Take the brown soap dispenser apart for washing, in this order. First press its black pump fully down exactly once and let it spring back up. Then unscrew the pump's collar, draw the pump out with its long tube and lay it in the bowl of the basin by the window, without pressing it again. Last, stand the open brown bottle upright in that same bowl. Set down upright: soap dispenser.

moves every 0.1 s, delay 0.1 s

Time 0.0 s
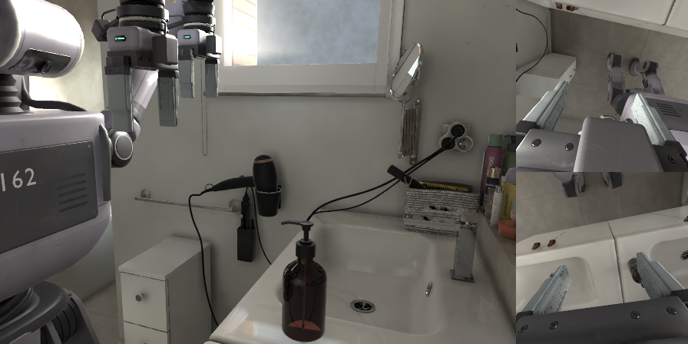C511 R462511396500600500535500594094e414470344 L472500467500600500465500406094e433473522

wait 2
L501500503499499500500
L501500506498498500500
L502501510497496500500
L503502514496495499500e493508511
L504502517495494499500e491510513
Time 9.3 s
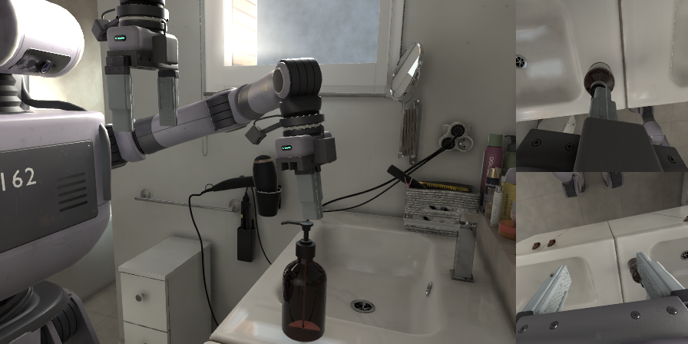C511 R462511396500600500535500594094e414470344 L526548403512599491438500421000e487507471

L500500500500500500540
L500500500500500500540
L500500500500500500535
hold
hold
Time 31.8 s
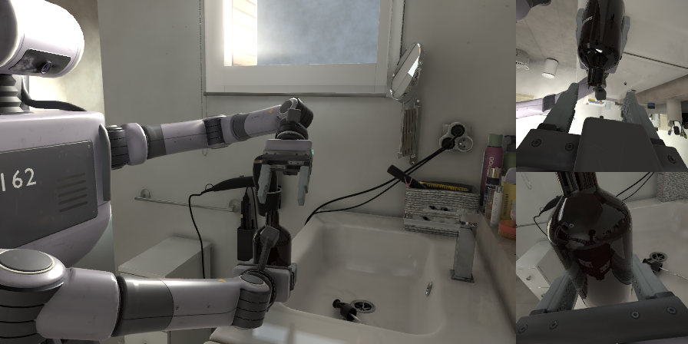C511 R511581435521519596598500479072e441551345 L512550431481569430597500474065e474524521

L493523492
L499519497
L500510499
hold
L501501500500501500500
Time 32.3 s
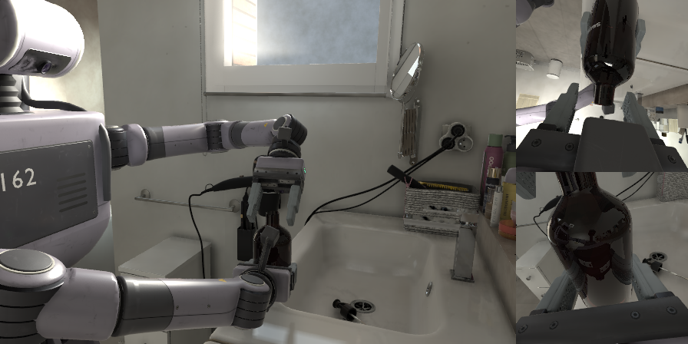C511 R511581435521519596598500479072e441551345 L510557429481569430596500473065e474527521

hold
L500500500500500500500
hold
L500499500500500500460
L501500501500500500460
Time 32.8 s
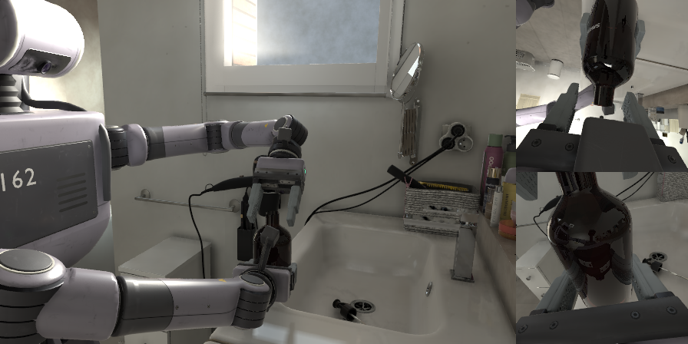C511 R511581435521519596598500479072e441551345 L510557429480569430596500473065e475527521

L501500501500500500460
L501500501
L500500500500500500460
L500500500500500500473
hold
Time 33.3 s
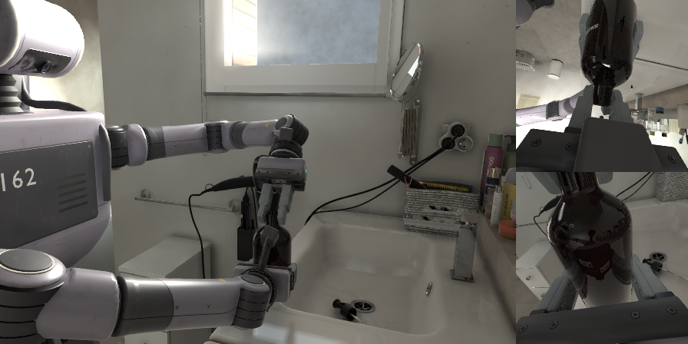C511 R511581435521519596598499479072e441551345 L510557429480569430596500473027e475527521

hold
hold
hold
R500500500500500500522
hold
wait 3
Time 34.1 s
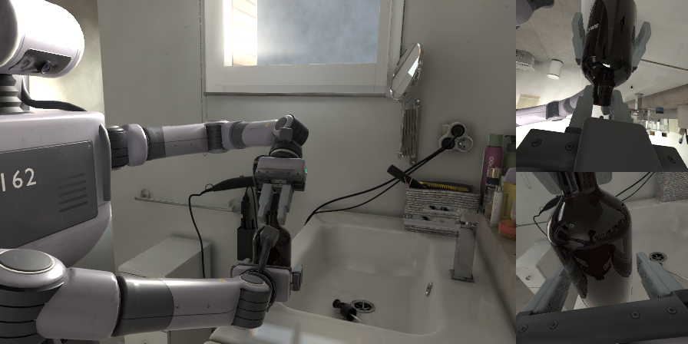C511 R511582435521519596598499479094e441551345 L510557429480569430596500473026e475527521

hold
L500499501
L501499505
L504500515500499500500
L508500529500498500500
L514500541499494500500
L522500547499488500500
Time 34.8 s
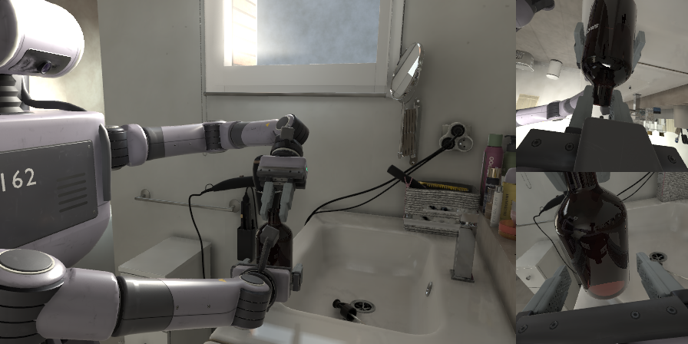C511 R511582435521519596598499479094e441551345 L513557438482569430597500475026e470528527

L529500548500485500500e481498517
L536499546500483500500
L540499544500481500500
R500500500 L542500544500479500500
L544500542499478500500
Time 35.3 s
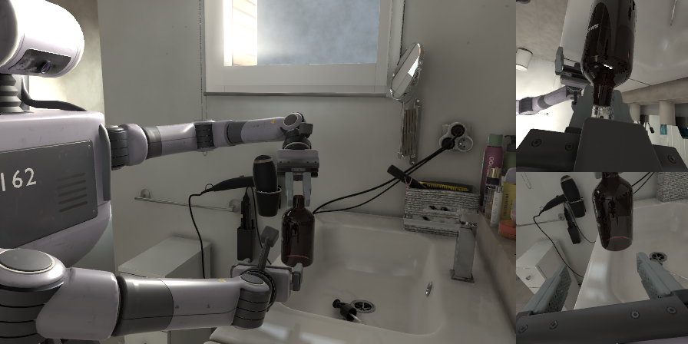C511 R511582435521519596598499479094e441551345 L530557464505569427600500506026e463527533

L546500540499478500500
L546504540500478500500
L546510540500479499500
L541520536500480499500
L536532531500480500500
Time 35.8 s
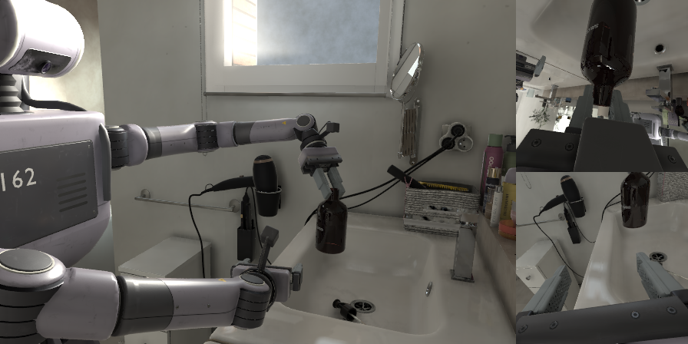C511 R511581435521519596598499479094e441551345 L554560487533568434589500545026e465529531

L527544522499482500500e504508497
L517553513499484499500e501510500
L508552506500488499500
L502546502
L500535499
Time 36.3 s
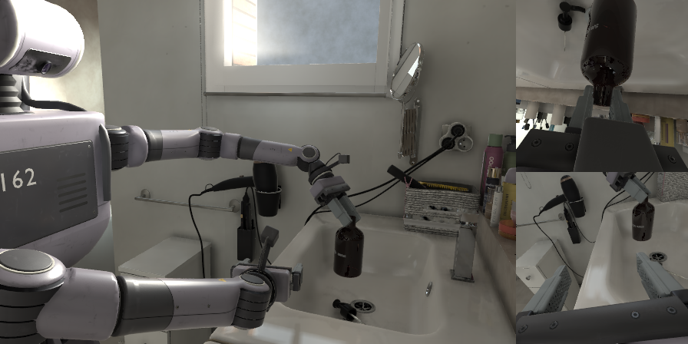C511 R511581435521519596598499479094e441551345 L564585497550567446573500568026e466535530

L500523498
L499513499
L499506499
L500506500
hold
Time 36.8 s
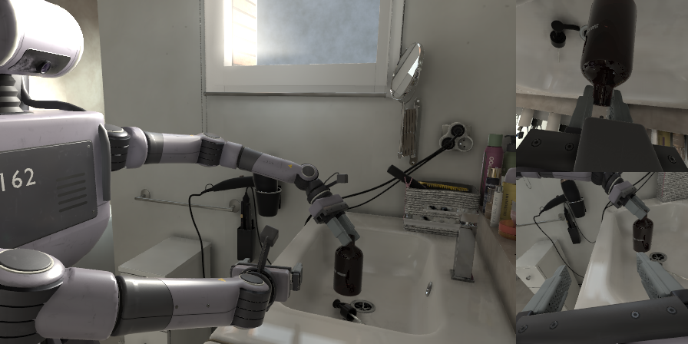C511 R510581435521519596598499479094e441551345 L564593496551566445573500568026e467537529

hold
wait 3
R502501501
hold
hold
hold
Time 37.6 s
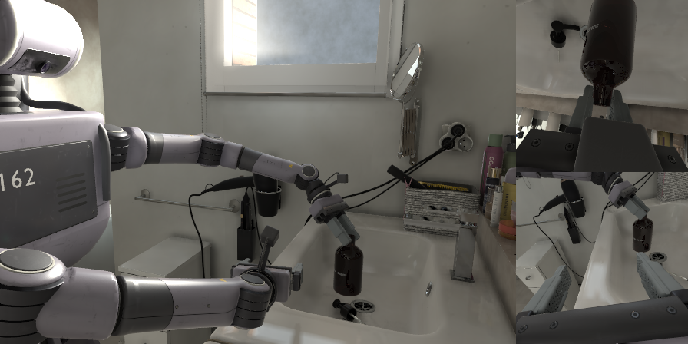C511 R511581435521519596598499479094e441551346 L564593496551566445573500568026e467537529

L500506499501500501539
hold
hold
hold
hold
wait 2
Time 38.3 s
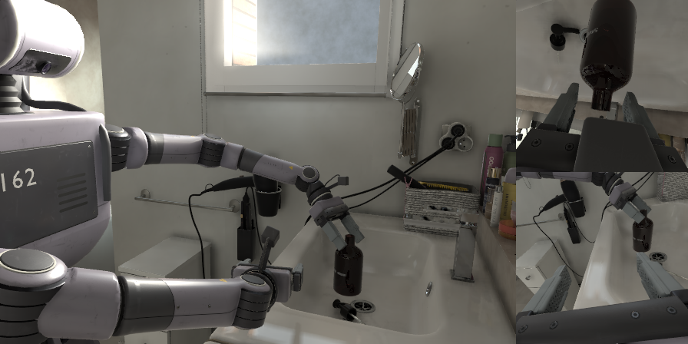C511 R511582436521519596598500479094e441551346 L564594496550567446573500568065e468538528

hold
L500499501
L499496501
L498489501
L497479503
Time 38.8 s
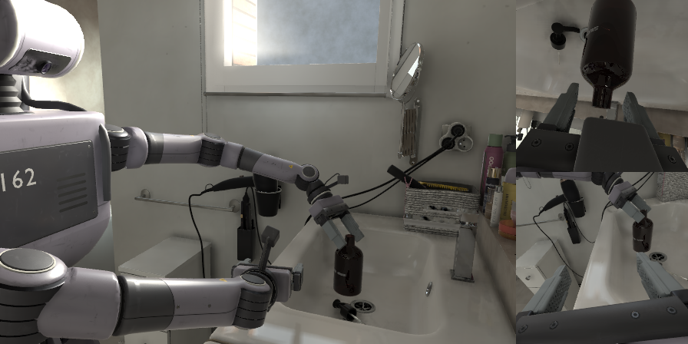C511 R511582436521519596598499479094e441551346 L564592497550567446573500568065e467537529

L493467504
L486459504
L476458502
L466465499
L461474496
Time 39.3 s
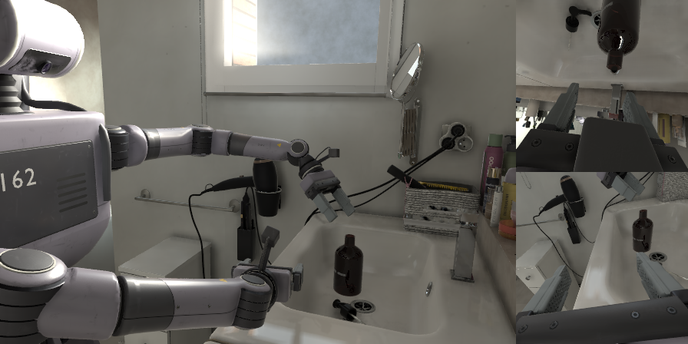C511 R511582436521519596598499479094e441551346 L554572497551567446573500568065e455530538

L461481495
L468488495
L479494496
L489497497
L496499499
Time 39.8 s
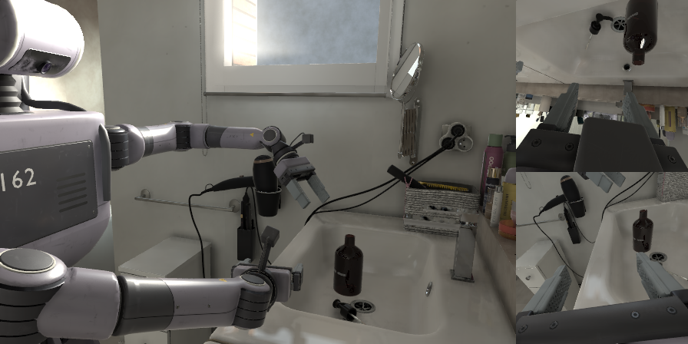C511 R511582436521519596598499479094e441551346 L540566495551567446573500568065e443529545

L499500500
hold
hold
hold
hold
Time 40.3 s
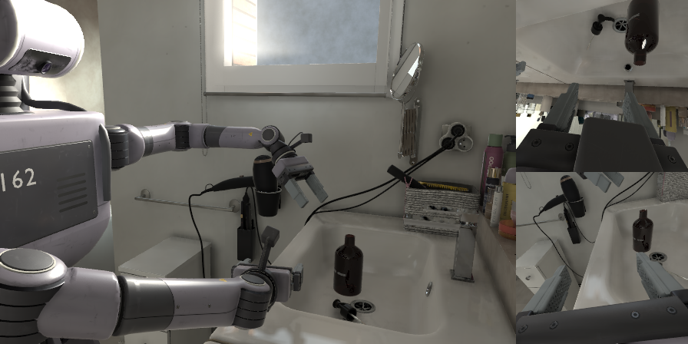C511 R511582436521519596598499479094e441551346 L539566495550567446573500568065e443529545

hold
hold
hold
hold
hold
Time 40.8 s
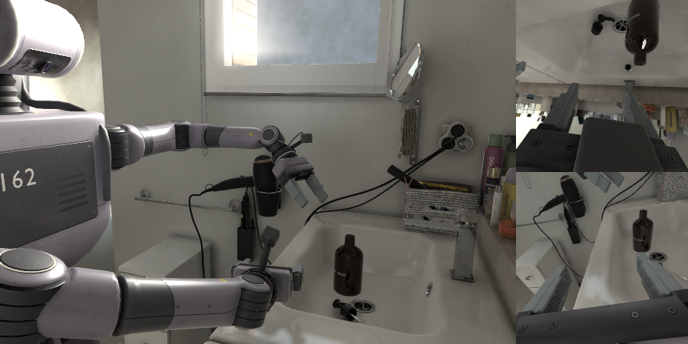C511 R511582436521519596598499479094e441551346 L539566495550567446573500568065e443529545

done
